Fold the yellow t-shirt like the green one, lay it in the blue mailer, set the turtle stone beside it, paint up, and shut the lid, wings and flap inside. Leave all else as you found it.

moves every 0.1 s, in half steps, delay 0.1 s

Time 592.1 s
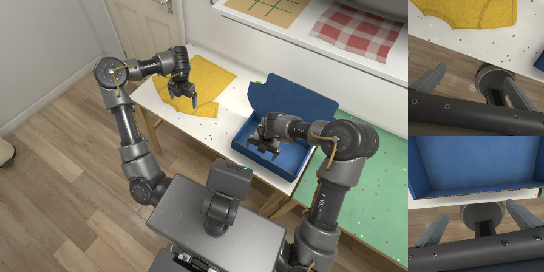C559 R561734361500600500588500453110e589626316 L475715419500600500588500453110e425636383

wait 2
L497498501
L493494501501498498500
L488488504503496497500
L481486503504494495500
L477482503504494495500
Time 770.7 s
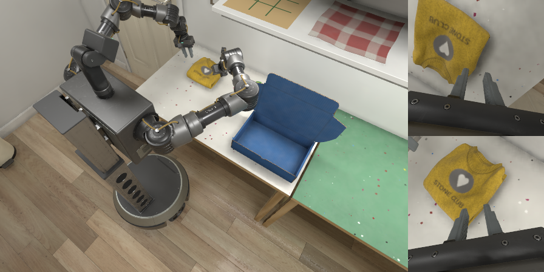C559 R518744498480582553594501534030e542682400 L477742529520598499410519540029e404654514

R489500491502492494500 L497504486510528506500
R489500491500494494500e502492494 L497502486510528506500
R489500489500494494500e502490494 L498502484510528506500
R489500489500494494500e502492496 L498502484510528506500e512500492
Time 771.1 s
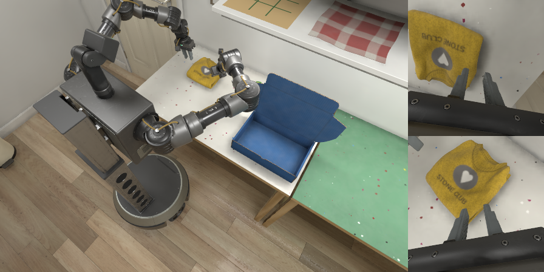C559 R516744496481583553592497538030e543681399 L476742526516599502418512556029e406652512

R490500492500494494500e502494496 L497504486510528508500e515502491
R490500492500492494500 L498504484510528508500
R490500492502492494500 L500502485510528508500
R490500492502494496500 L500502485510528508500
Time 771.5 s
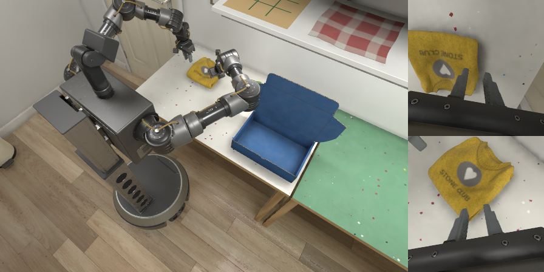C559 R514745494482583553590492543030e543680398 L476743523512599506431504572029e409651509

R490500492500494496500 L500502485507528509500e519500486
R492500494500492494500 L499504487507528509500e517506490
R491500496500492494500 L499506487507530509500e519502486
R489502495502492494500 L502506484506530511500e522496479
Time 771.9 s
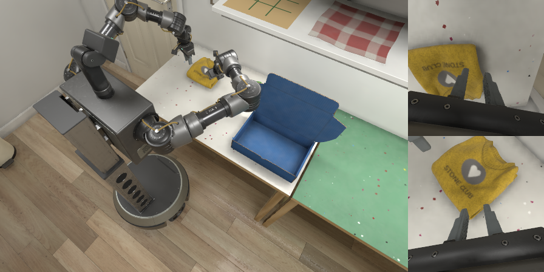C559 R512745493482583552587489547030e543679398 L476744520507599510447495585029e413651507

R490502494502492494500 L502504484508532512500e525496476
R490504494500492494500 L502506484507534514500e526504478
R489504495500492494500 L501506483507536514503e526506480
R486506496500490494500 L501508481505536515500e529506477
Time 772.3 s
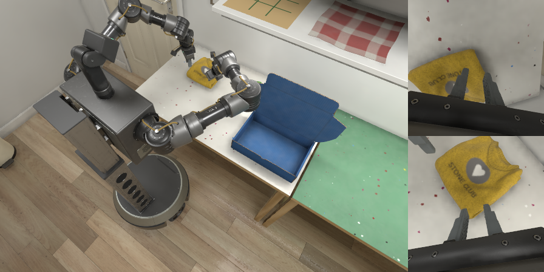C559 R510745492483584552584485552030e543679399 L476745517501599514469487594029e418652502

R486508496501490492500 L503510482505536515500e529510477
R488508497503490493500 L503510482505534515500e531516478
R488508497502492494503 L503512482505534515500
R488508497500492494500 L504510484502532516500
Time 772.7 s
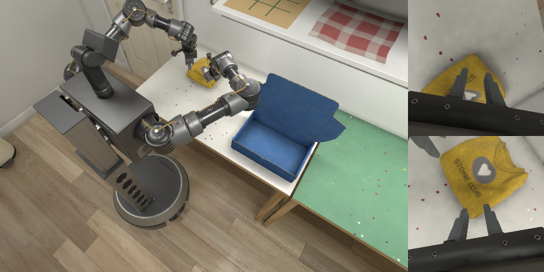C559 R507747491484584552579480558030e543679399 L477747513494598518496482598032e424654498

R488508497500492494500 L504510484502530516500
R490510498500492494500 L504512486501528513500e524514480
R490512498502492496500 L503514488502526512500e521520487
R492512499502494496500 L502514490500522511500e519518486
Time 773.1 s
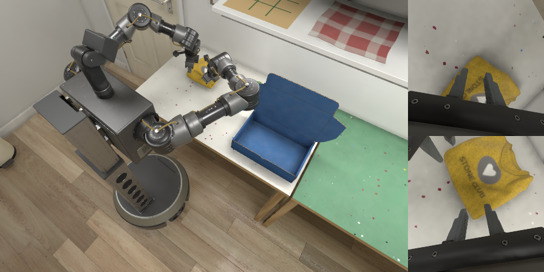C559 R505749491484584552575476562033e542680400 L478749510488597521519482596032e430656493

R494510500502496496500 L502514490501518509500
R494510500501496498500 L501514492501514507500
R496510500501496498500 L500514496500508504500
R498514499 L501516498498504504500
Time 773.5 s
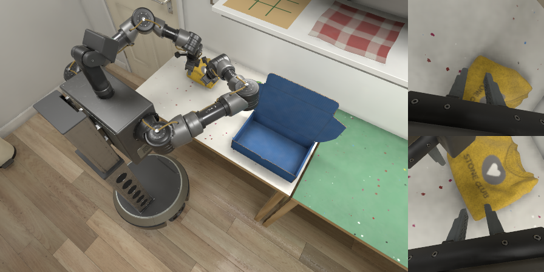C559 R504751490484584552572474564033e542681401 L478752508485596523532483593032e432659490

R500516500 L500518500
R500520500 L500520500
R500522500 L500522500
R498524499 L500524500
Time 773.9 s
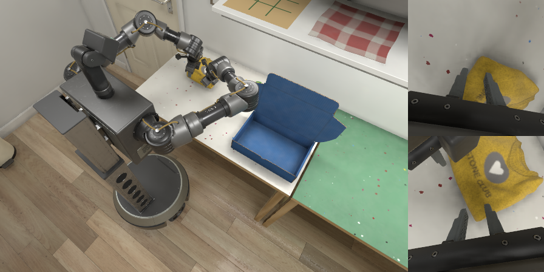C559 R504756491484584552572474564033e542684401 L478757508484596522533484593032e434662490

R500524500 L498524499
R500524500 L499524497
R500522500 L500520500e501520507
R498520499 L500518500e501522509
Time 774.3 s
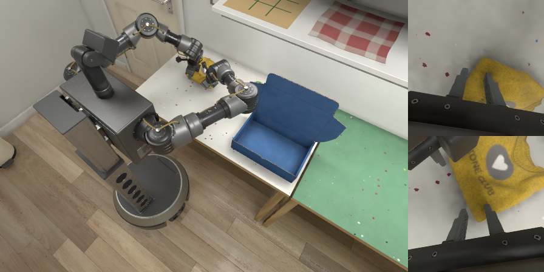C559 R504760491484584552572474565033e542687401 L478762508484596522533484593032e434665491

R500518500 L500518500e501524509
R500516500 L500516500
R500512500 L500514500
R500508500 L500508500
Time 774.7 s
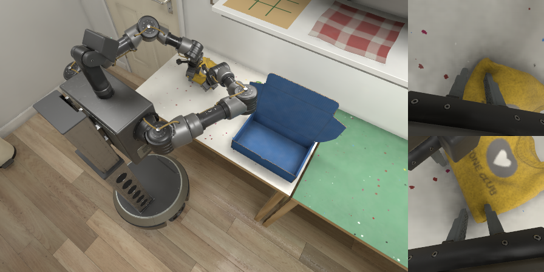C559 R504764491484584552572474565033e542690401 L478765508484596522533484593032e435669492

hold
hold
hold
R500500500498500499496 L500502500500500500496
hold
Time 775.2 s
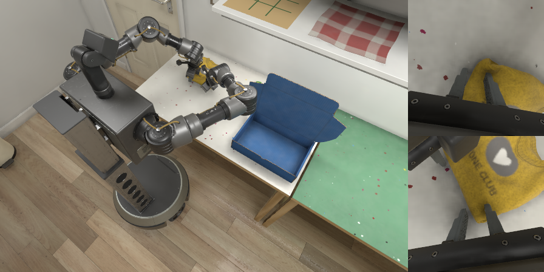C559 R504764491484584552572474565031e542690402 L478765508484596523533484593032e435669492

hold
R500502500 L500502500
R500502500500500500495 L500502500500500500496
hold
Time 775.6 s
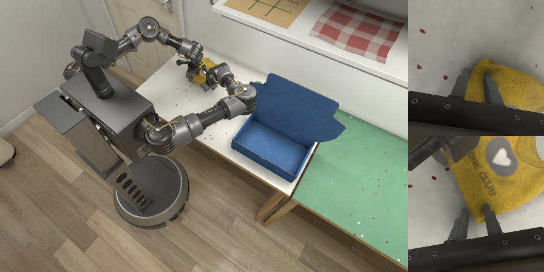C559 R504764491484584552572474565024e542690402 L478765508484596523533483593024e435669492

L500502500
hold
R502502501499500502496 L500504500500500500496
hold
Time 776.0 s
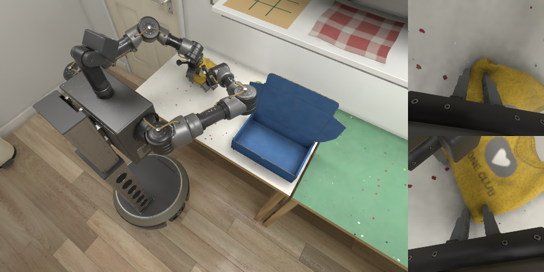C559 R504764491484584552572474565021e542690402 L478765509485596523532483593021e435670492

L500504500499502502497
hold
R499502502500500500496 L500504500498500499497
R499504502
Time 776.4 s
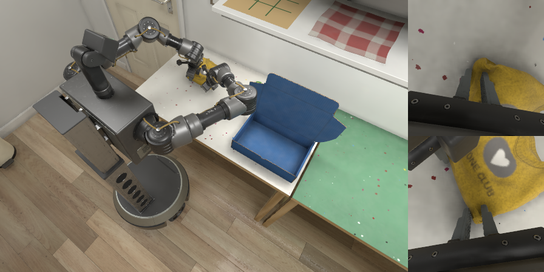C559 R504764491484584552572474565017e542690402 L479765509485596523533483593016e435670492

hold
hold
R502502501500500500495 L500504500499500502496
hold
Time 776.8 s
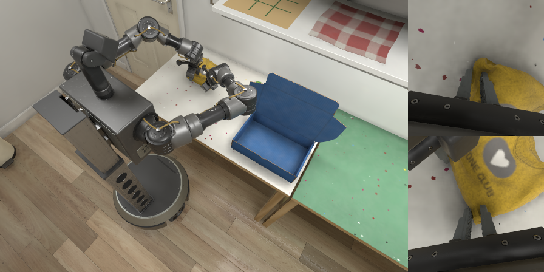C559 R504764491484584552572474564014e542690402 L479765509485596523533483593014e435670492

R500504500
hold
R500504500498500499495 L499506502498500499495
R502506501
